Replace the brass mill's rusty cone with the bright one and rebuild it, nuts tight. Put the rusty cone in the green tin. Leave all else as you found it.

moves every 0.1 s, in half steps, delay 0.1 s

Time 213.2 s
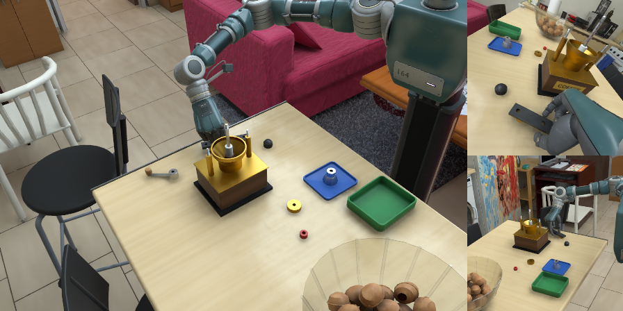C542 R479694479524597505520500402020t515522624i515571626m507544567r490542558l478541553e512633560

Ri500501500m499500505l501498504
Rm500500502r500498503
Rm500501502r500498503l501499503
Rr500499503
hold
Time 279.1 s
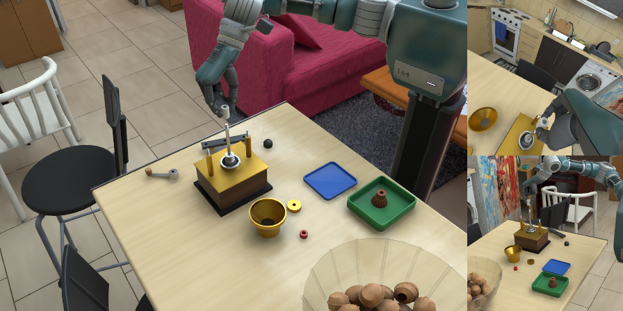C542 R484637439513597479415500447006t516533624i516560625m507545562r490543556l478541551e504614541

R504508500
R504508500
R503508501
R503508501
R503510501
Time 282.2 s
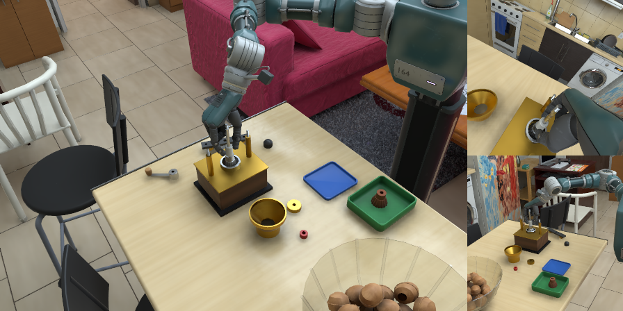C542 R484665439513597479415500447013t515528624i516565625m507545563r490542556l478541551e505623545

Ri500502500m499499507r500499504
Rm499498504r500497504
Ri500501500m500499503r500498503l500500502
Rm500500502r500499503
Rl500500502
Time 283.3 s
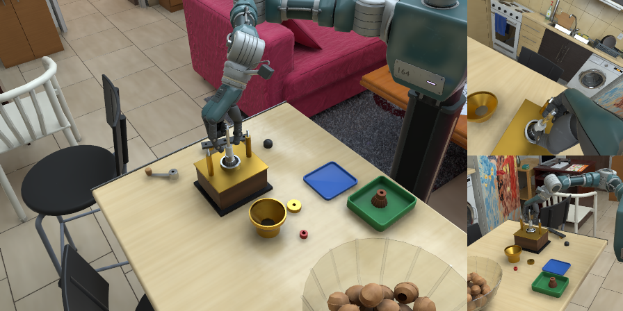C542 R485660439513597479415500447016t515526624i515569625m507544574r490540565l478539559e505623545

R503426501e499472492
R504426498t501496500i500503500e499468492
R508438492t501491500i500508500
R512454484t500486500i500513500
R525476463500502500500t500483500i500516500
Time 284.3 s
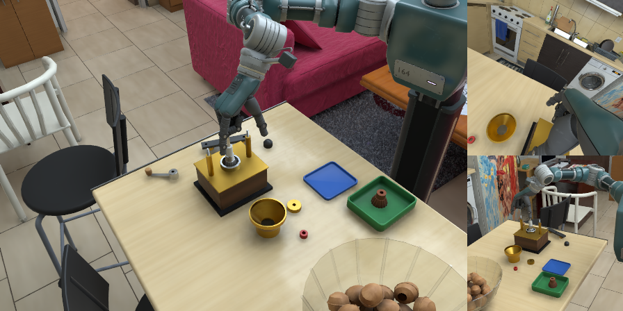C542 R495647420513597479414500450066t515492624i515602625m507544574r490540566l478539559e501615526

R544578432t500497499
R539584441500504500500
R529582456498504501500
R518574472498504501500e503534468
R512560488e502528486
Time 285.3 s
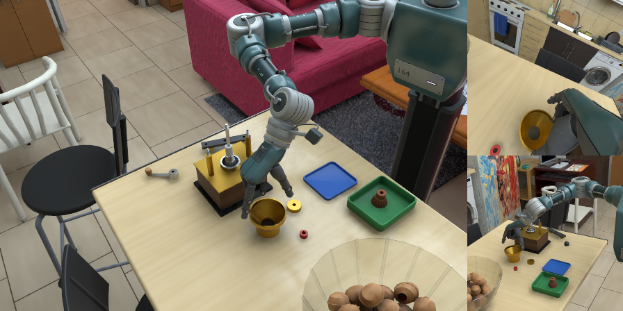C542 R505677403512597477411500454073t515488623i515606624m507544574r490540566l478539559e500627506

hold
R503512501
R502524499
R504530498
R504528500
R504520500
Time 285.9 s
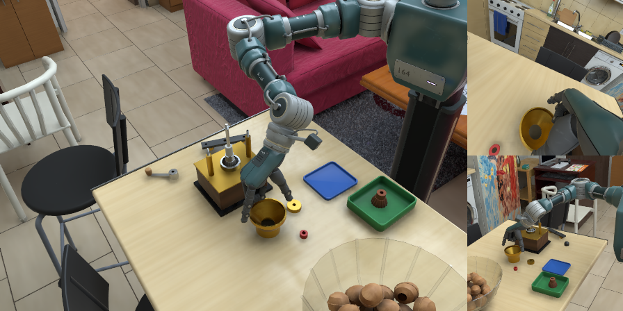C542 R505681403512597477411500454073t515488623i515606624m507544574r490540566l478539559e500629506

R503510501
hold
hold
Rt500508502i500497501
Rt500511502i500492502
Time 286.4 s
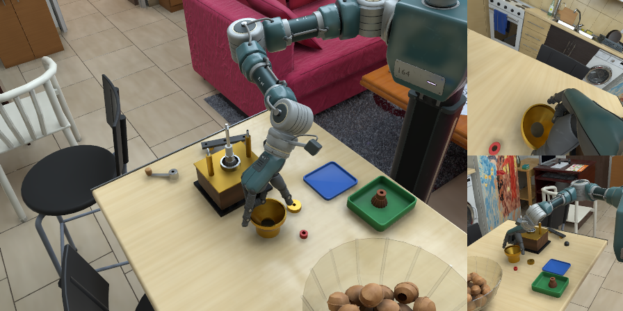C542 R505684403512597477411500454072t515488623i515606624m507544574r490540566l478539559e501631506

Ri500489501
Rt500505500i500493501
Rt500499500i500495500
Rt500504501i500496501
Rt500513502i500488502m500500498r500500498l501500498
Rt501521501i501481501m500500497r500500497
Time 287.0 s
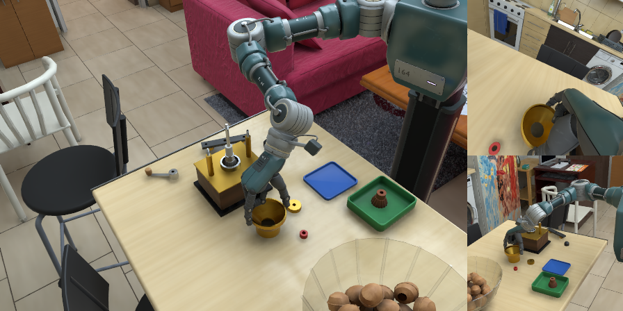C542 R505684403512597477411500454058t515496625i515595625m507544574r490540566l478539559e501631506

Rt501521501i501479501m500500497r500500497l501501497
R502500499m500500497r500500497
Rm500500497r500500497l501500498
Rm500500497r500500497l500500498
Rm500500497r500500497l500500498
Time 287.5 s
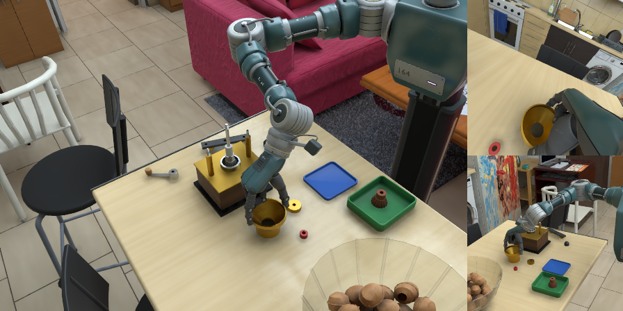C542 R505684403512597477411500454055t515499625i515593626m507544569r490540561l479540556e501631506

hold
Rm500500497r500501497l500501498
hold
R502502499m500500497l500501498
Rm500501498r499501499
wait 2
R503486501r500501499l500501499
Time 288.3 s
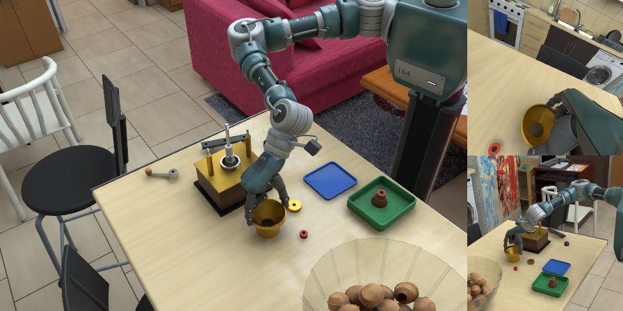C542 R505684403512597477411500454055t515499625i515593626m507545563r490541557l478541552e501631506

R503470501
R501442502500496500500
R499420507500490500500e496458515
R492402517500482500500e494450531
R487396525500474500500
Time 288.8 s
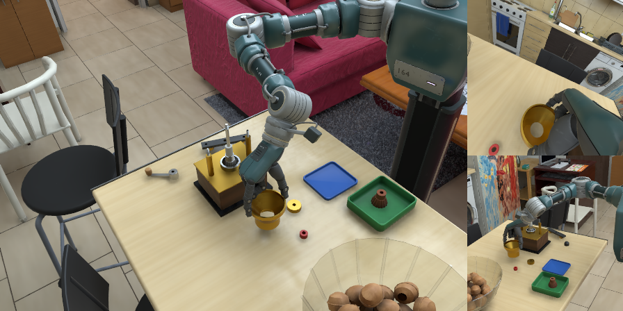C542 R504674404513597478413500451056t515499625i515593626m507545563r490542556l478542551e500626508

R482396532500472500500
R478402538500470500500
R474404545499470498500e504466553
R472406550499472498500
R470410555500472500500
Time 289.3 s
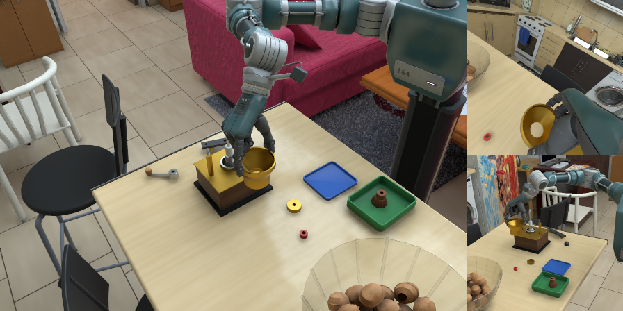C542 R499648413518597482428500431056t515499625i515593626m507545563r490542556l478542551e500616521

R468418560500470500500
R465426564500470500500
R465436564500474500500
R467450559500480500500
R472466550500486500500
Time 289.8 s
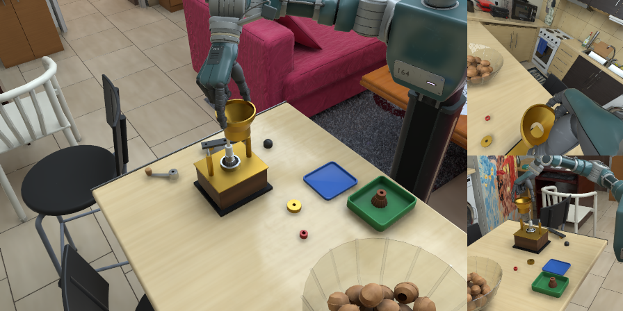C542 R489628430522597486448500415056t515499625i515593626m507545563r490542556l478542551e502612533

R481490537e505498522
R490506522
R498510510
R503508503500498500500t499520501r500501500
R504504500
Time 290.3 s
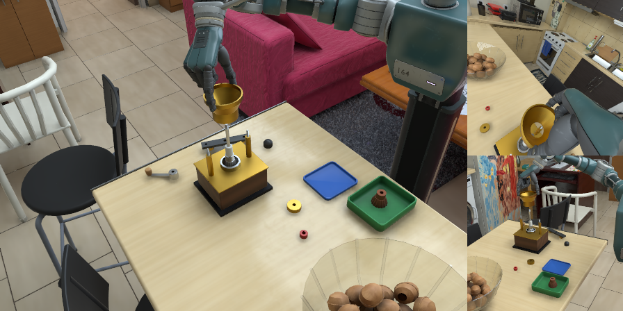C542 R484626438523597488453500412055t515499625i515593626m507545563r490542556l478542551e503612538

hold
hold
hold
R504512498
R504530498t502520501
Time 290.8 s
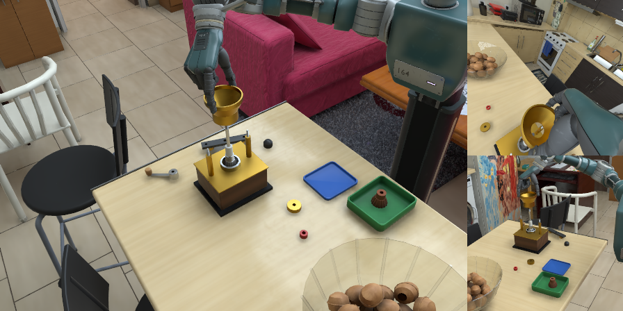C542 R484626438523596488454500411055t514499625i515593626m507545563r490543556l478542551e503613539

R504550498
R503564501
R504572500
R503572501
R504570500e504520514
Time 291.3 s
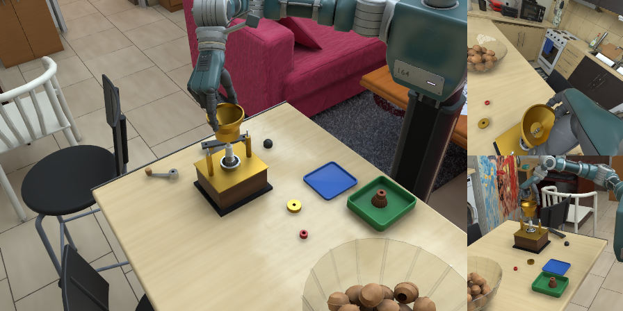C542 R484641438523597488454500411055t514499625i515593626m507545563r490543556l478542551e504618542

R504566500
R504554500
R503542501
R502524499
R504512498
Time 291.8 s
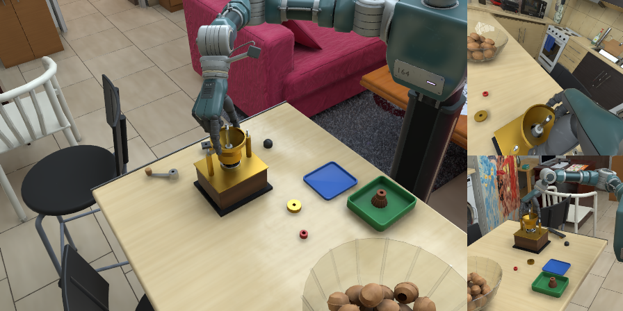C542 R484657438523597488454500411055t515499625i515593626m507545563r490543556l478542551e504623544

hold
hold
hold
hold
hold
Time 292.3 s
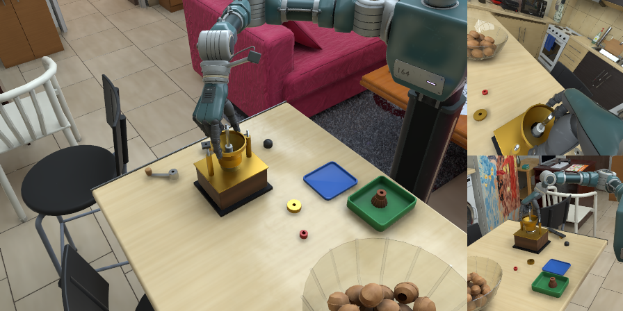C542 R484659438523596488454500411055t515499625i515593626m507545563r490543556l478542551e504624544

R503500501
R501502502
R501506502
R503508501
R504510500
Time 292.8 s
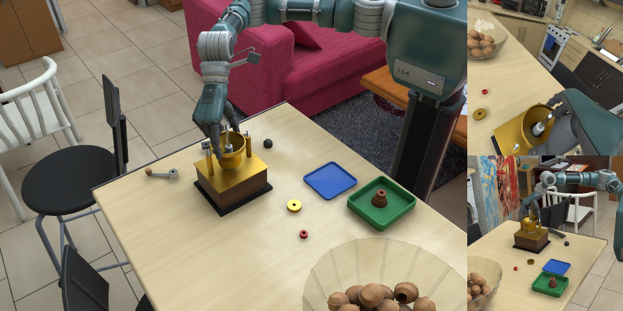C542 R484660438523597488454500411055t515499625i515593626m507545563r490543556l478542551e505624545

R504508500
R504508500
R503508501
R502508499
R502508499
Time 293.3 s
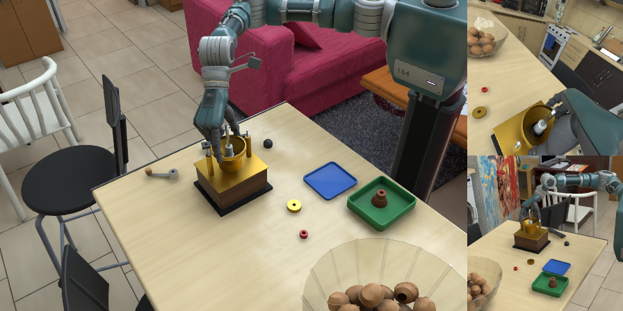C542 R484663438523597488454500411055t515499625i515593626m507545563r490543556l478542551e505625545

hold
R503498501
hold
hold
R504498498
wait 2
Rt501520501i500482501
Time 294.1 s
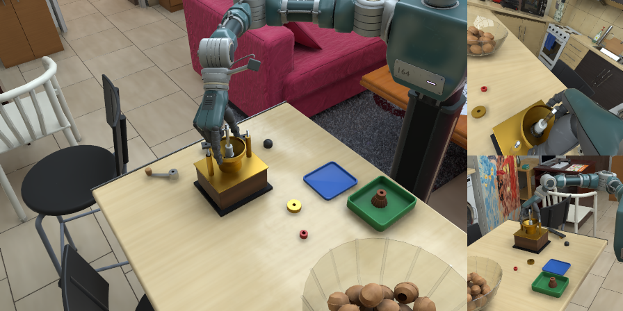C542 R484664438523597488454500411056t515499625i515593626m507545563r490543556l478542551e505626545

R504500500t500509501i500491501
Rt500499500i501500500
Ri501501500
Rt500499500i500502500
Rt500499500i500502500
Rt500498500i500503500
Rt500493499i500508499m500499504r500498504l500499501
Ri500508498m500500506r500499504l501498505
Rt500495499m500500506r500497504l500498503
Rm500500506r500499505l501498505
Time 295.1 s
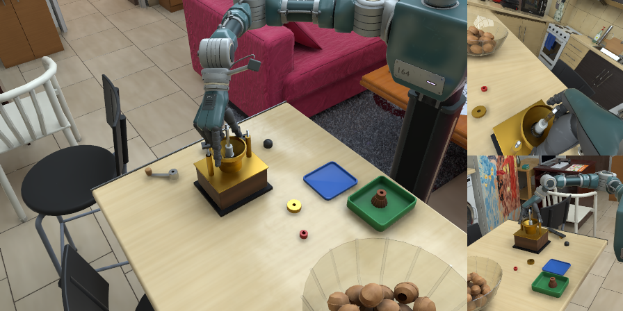C542 R484664438523597488454500411069t515490624i515603625m507544568r490541560l478540554e505626545

Rm500499505r500499505l500499504
Ri500503499r500501503
Rm500500502r500500502l500500502
Rl501500502
Rr500500501
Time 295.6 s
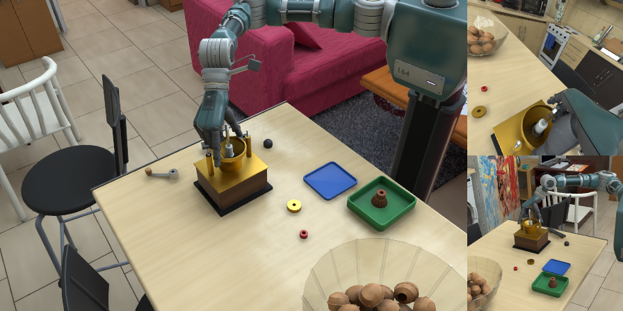C542 R484664438523597488454500411072t515488623i515606624m507544574r490540565l479539559e505626545

Rr500500501
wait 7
R504484500
R504468500
R502448499
R502434499
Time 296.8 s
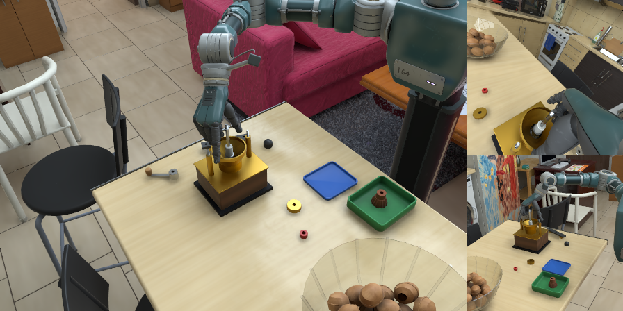C542 R484660439523596488454500411072t515488623i515606624m507544574r490540566l479539560e505625545

R502428499
R504430500t500507501i500497501
R502440505t500513502i500492502
R501454517500498500500t500515501i500489502
R498476540500492500500t500512500i500487501
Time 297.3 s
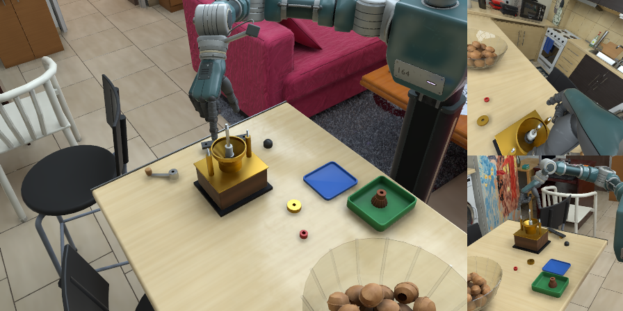C542 R484643439523597488454500411060t515497625i515600625m507544574r490540566l479539560e504620543

R495498563501484502500t500510500i500489500
R492524580501474502500t500511500i500491500
R492542589500466500500t500514500i500490500e524514559
R492558589500464500500i500490500e526512554
R493566582500462500500t500507500i500490500
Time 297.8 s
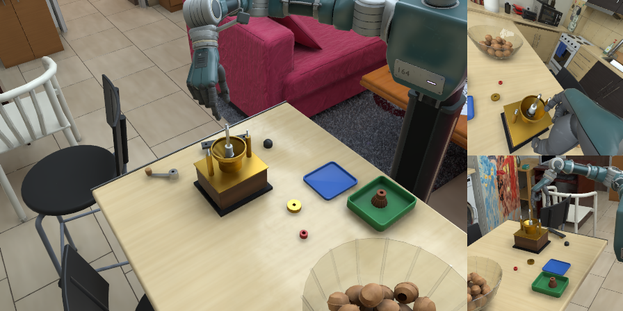C542 R482647458524597493473500404032t515517625i515582626m507544574r490540566l479539560e509622554

R495576572500462500500t500501500i500495500
R494584564500462500500t500502500i500495500
R496590554501462502500t500503499i500493499l500500499
R499592542501464502500t500501500i500497500l500500499
R501586528501472502500l500500499
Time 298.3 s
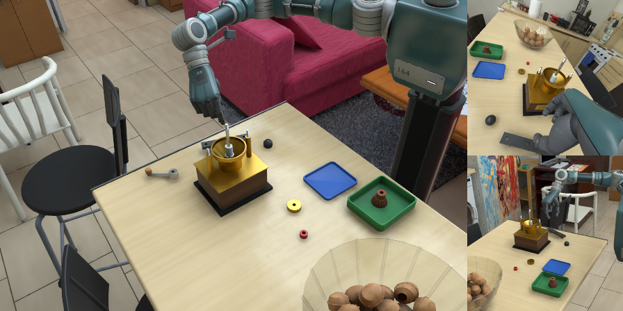C542 R480669476525597502507500400020t515522624i515571625m507544574r490540566l479539559e513626562

R503574516501478502500i500501500l500500501
R503556507l500500501
R503540503500494500500
R503524501
R502512499
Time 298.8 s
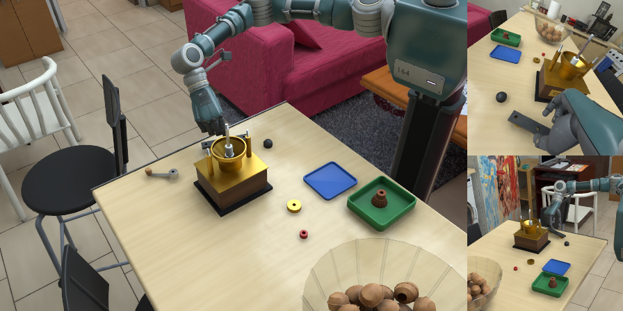C542 R479685480524597505521500402022t515521625i515571625m507544574r490540566l479539560e513631561

hold
hold
hold
R502510499
R502522499e498500496
R504530500
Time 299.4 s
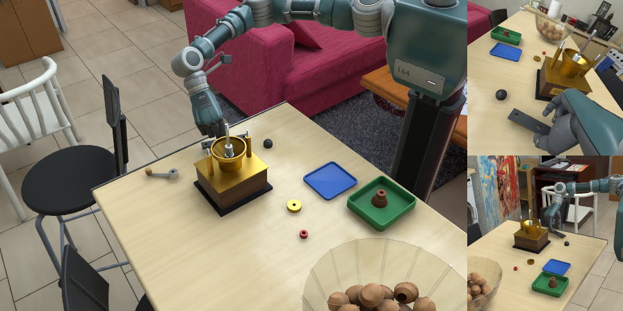C542 R479688480524597505521500402022t515521625i515571625m507544574r490540566l479539560e512632560

R504526500
R504518500
R502508499
R502502499
hold
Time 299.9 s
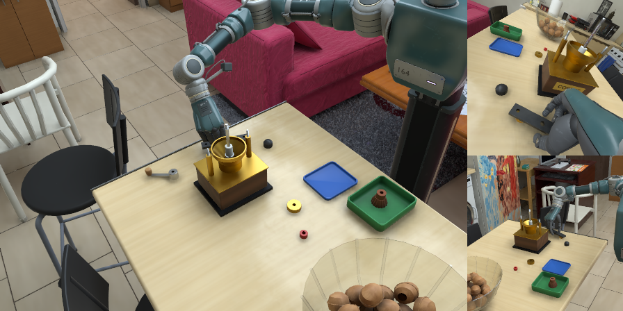C542 R479693479524597505521500402022t515521625i515571625m507544574r490540566l479539560e512632560

Rt500504500i500497500
Rt500509500i500492500
Rt500505500i500495500
Rt500507498i500493498m500500499r500500499l500500499
Rt501514496i501487496m500500497r500500497l501500497
Rt502521494i503481494
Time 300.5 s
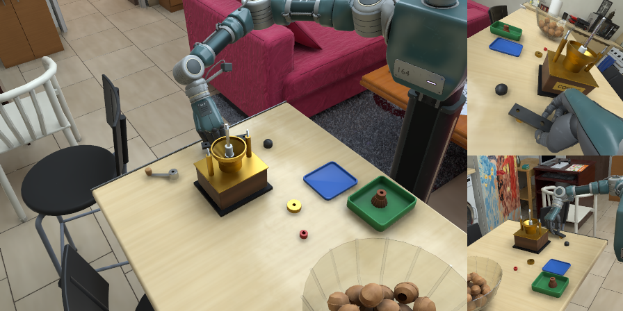C542 R479693479524597505521500402011t515529624i515564625m507544574r490540566l479539559e512632559

Rm500500497r500500497l501501497
Rt502519494m500500497r500500497l501500497
Rm500500497r500500497
Rm500500497r500500497l500500498
hold
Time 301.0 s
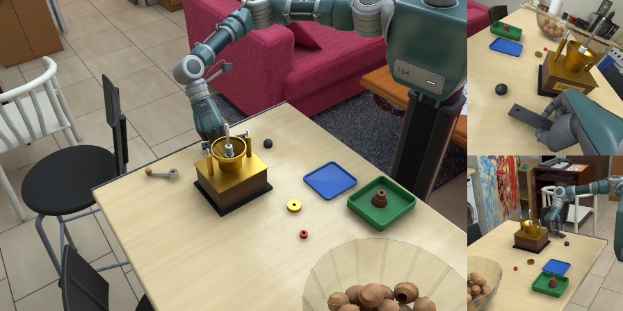C542 R479693479524597505521500402009t515531624i516564625m507544569r490540561l480539555e512632559

Ri502481493m500500497r500501497l500500498
R503496501
R503484501m500500497l500501498
R504464498m500500497r499501498
R504440494500498500500
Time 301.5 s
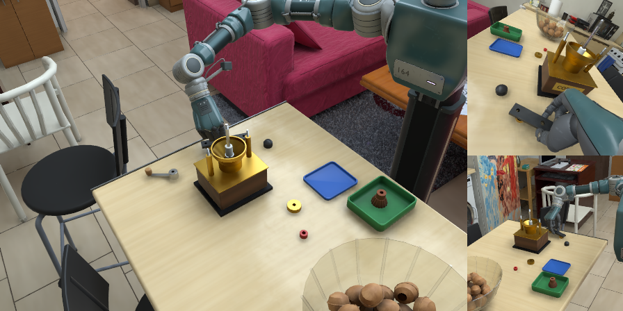C542 R479691480524597505521500402009t515531624i515564625m507544564r491541557l479540552e512632560

R503422488500494500500
R505408476500488500500m500501500r500502499l500501499
R506402464500484500500
R508400455500482500500e475480454
R510404449500484500500
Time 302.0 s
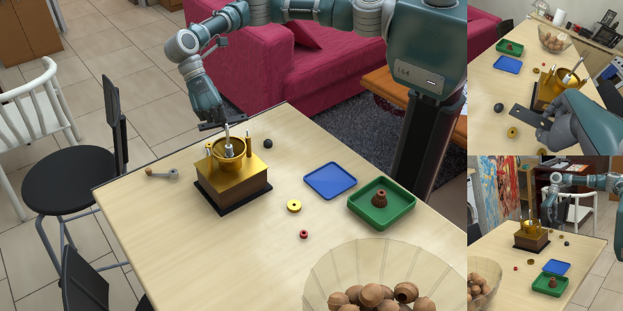C542 R480669474523597507530500404009t515531624i515564625m507545563r490543556l478541551e510629556

R511410440500484500500
R511416436500482500500
R512420429500482500500
R512426424500484500500
R513434422500484500500e483466407
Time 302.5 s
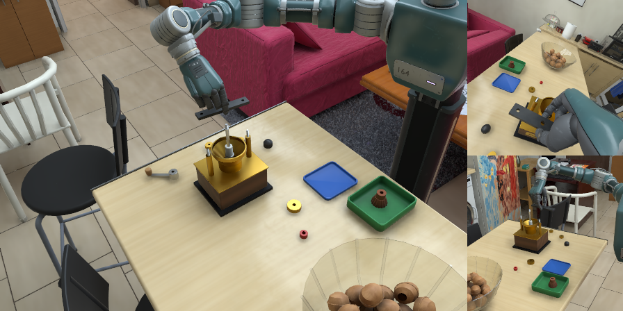C542 R482647457522597511544500410009t515531624i515564625m507545563r490543556l478541551e503623538

R514444424500484500500
R513460431501488502500
R511478442
R507498462500498500500
R506510480
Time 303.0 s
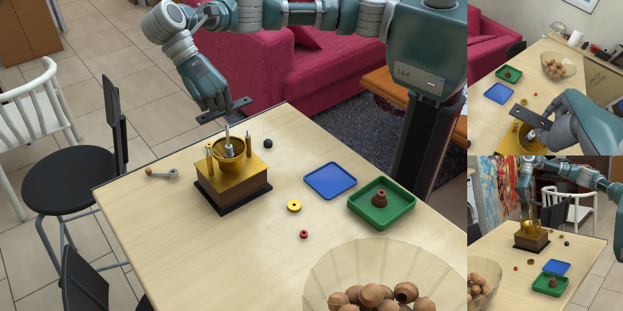C542 R484637440521597513553500415009t515531624i515564625m507545563r490543556l478541551e500616517

R505512491
R504508498
hold
hold
hold
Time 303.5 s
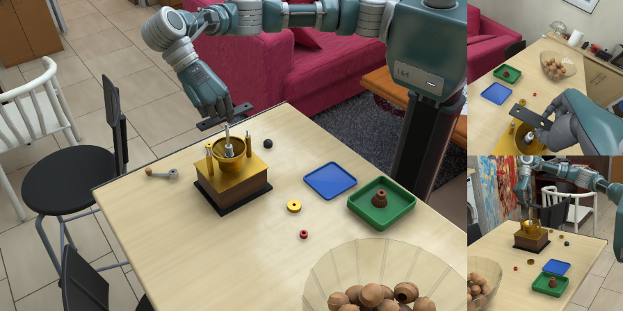C542 R484639438521597513553500415009t515531624i515564625m507545563r490543556l478541551e500617515

R504500500
R504502500
R503506501
R503508501502500499500
R503508501
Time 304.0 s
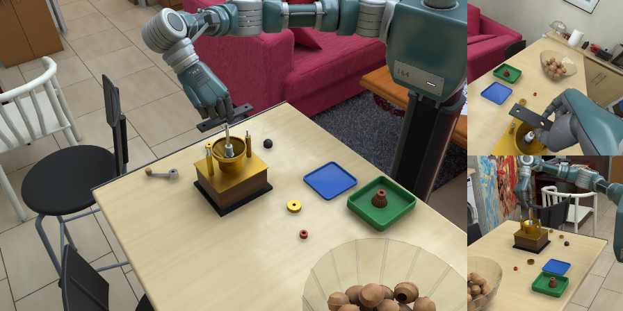C542 R484641438521597513553500415009t515531624i515564625m507545563r490543556l478541551e500618515

R504506500
R504506500501500502500
R503506501
R503508501
R503510501
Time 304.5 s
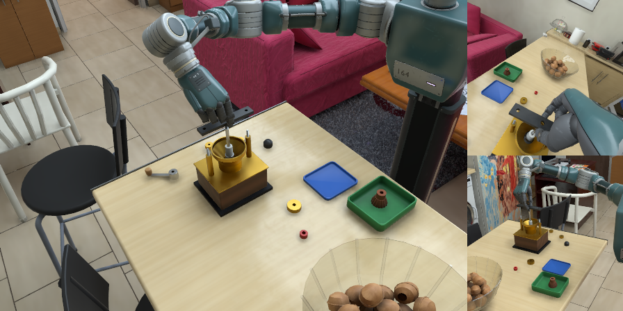C542 R484643438521597514553501415009t515531624i515564625m507545563r490543556l478541551e500619515

R504510500
R504508500
R504508500
Rt501517494
hold
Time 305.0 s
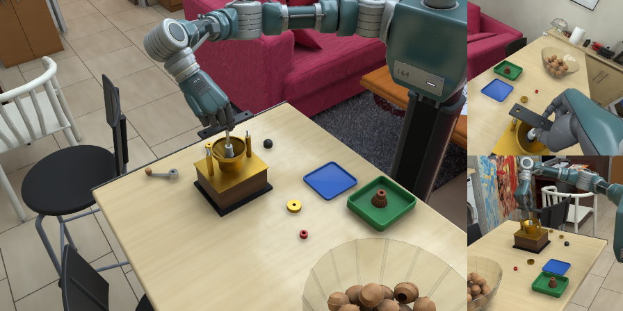C542 R484646438521597514553501415009t515531624i515564625m507545563r490543556l478541551e500620516

hold
hold
hold
R504496500
hold
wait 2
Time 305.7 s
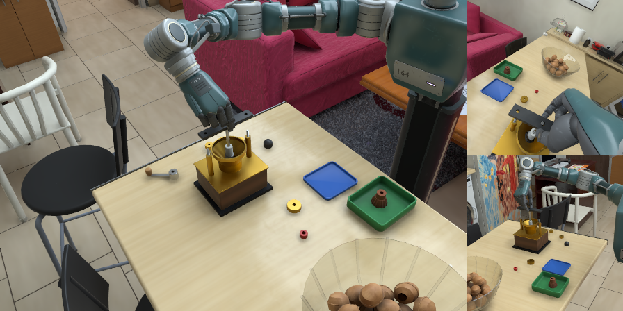C542 R484646438521597514553501415009t514530624i515564625m507545563r490543556l478541551e500620516

R504512500
R504524500
R503532501
R502530499e498506501
R504520500e500502500
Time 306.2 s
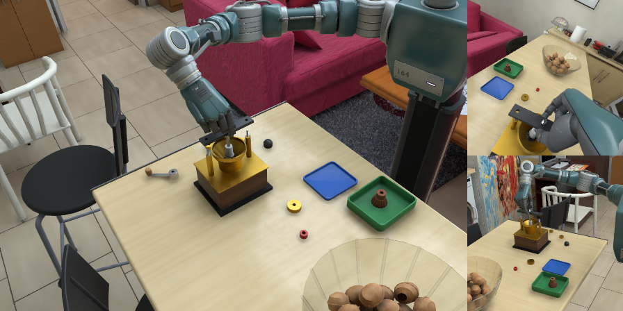C542 R484651438521597514553501415009t514530624i515564625m507545563r490543556l478541551e500623517

R504510500
R504504500500500500500
hold
hold
hold
R502502499502502499500
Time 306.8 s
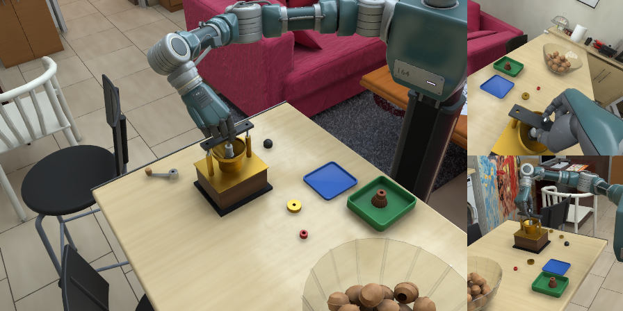C542 R484654438521597514553501415009t514530624i515564625m507545563r490543556l478541551e500623518

R502506499504504498500
R502508499504504500500
R502506499
R504506500
R504506500
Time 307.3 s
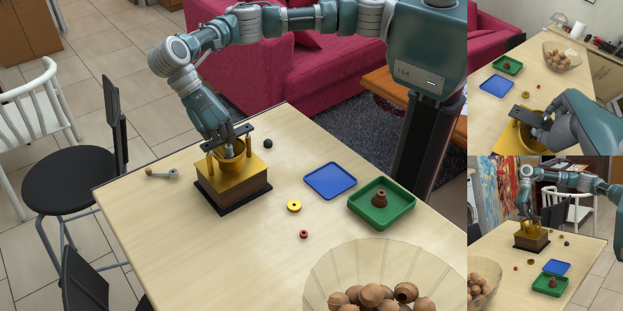C542 R484655438522596516551503414009t514530624i515564625m507545563r490543556l478541551e500624517

R503506501
R502506499
hold
hold
R504498500
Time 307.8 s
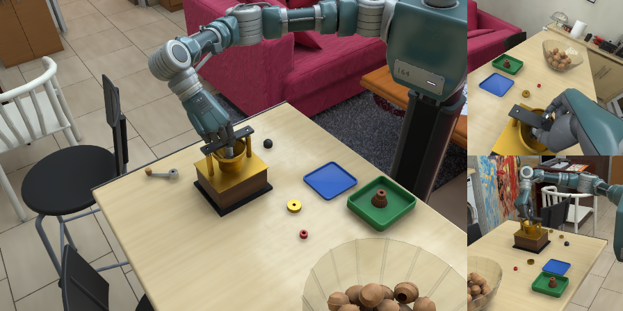C542 R484657438522596516551503414009t514530624i515564625m507545563r490543556l478541551e500625517

hold
hold
R504506500
R504514500t503518495
R503516501
R502510499t502514496i502486496
